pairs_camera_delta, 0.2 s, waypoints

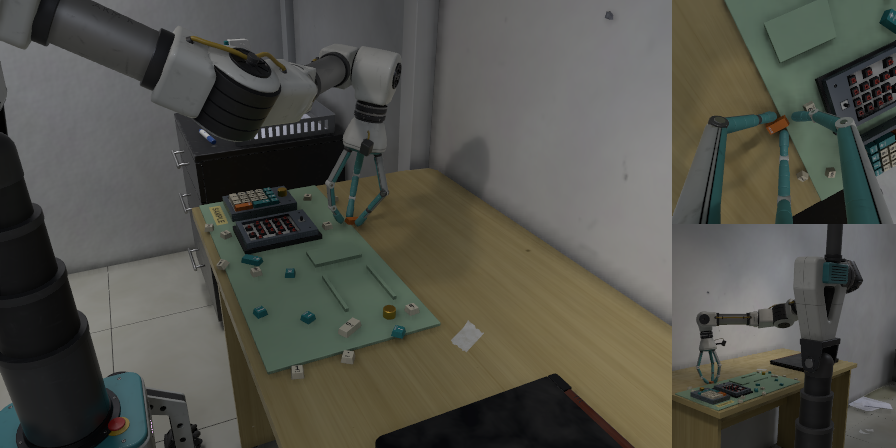R 28 -14 1111, -17 90 40, -84 -34 43, 27, tips 0 -20 199, 17 10 200, -17 10 200. Base. Camera 528, -2 -88 -47

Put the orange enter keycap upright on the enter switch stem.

position x=+0 y=+0 z=+0 grip=-10 thumb thumb_x=+0 thumb_y=+5 thumb_z=+0 index index_x=-4 index_y=-3 index_z=+0 middle middle_x=+4 middle_y=-3 middle_z=+0 | base forward=+0 left=+0 turn_left=+0.0
